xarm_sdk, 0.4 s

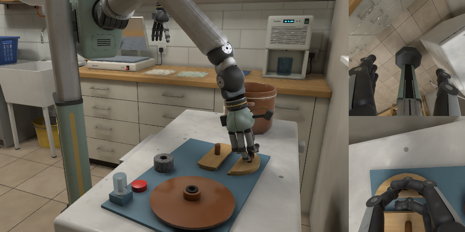R 298 -808 893, 17 -25 -95, -82 -57 0, 12, tips 0 -18 145, 23 -18 118, 0 12 143, -23 -18 118. L 407 59 1178, 0 0 -100, 0 -100 0, 126, tips 0 76 145, 23 -74 147, 0 -74 147, -23 -74 147. Base. Camera -224 -1373 1269, 42 85 -32, 90 -44 0
right.set_servo_cartesian([298.4, -808.3, 892.8, 179.9, -17.9, -55.0])
right.set_gripper_position(83)
right.move_thumb(0.0, -17.7, 145.3)
right.move_index(23.0, -17.7, 117.6)
right.move_middle(0.0, 12.3, 143.4)
right.move_ring(-23.0, -17.7, 117.6)
left.set_servo_cartesian([406.7, 58.7, 1178.4, -179.9, 0.1, 0.0])
left.set_gripper_position(850)
left.move_thumb(0.0, 75.7, 144.9)
left.move_index(23.0, -74.0, 146.6)
left.move_middle(0.0, -74.0, 146.6)
left.move_ring(-23.0, -74.0, 146.6)
base.move(0.0, 0.0, 0.0)

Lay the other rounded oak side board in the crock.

right.set_servo_cartesian([297.8, -808.6, 899.2, 179.8, -17.9, -55.0])
right.set_gripper_position(0)
right.move_thumb(0.0, -8.3, 142.1)
right.move_index(23.0, -18.0, 117.4)
right.move_middle(0.0, 6.8, 141.2)
right.move_ring(-23.0, -18.0, 117.4)
left.set_servo_cartesian([406.8, 58.7, 1178.4, -180.0, 0.1, 0.1])
base.move(0.1, 0.0, 0.0)
